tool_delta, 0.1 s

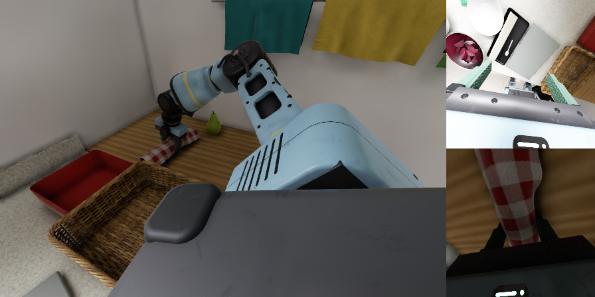R -209 459 644, -20 98 11, 86 22 -47, 56. L -420 35 -80, 0 100 0, 31 0 95, 110. Base. Head -72 36. Camera 1389, 0 59 81, 100 0 0

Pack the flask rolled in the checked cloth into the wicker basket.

R500499481500500500490 L499499500 B500500500
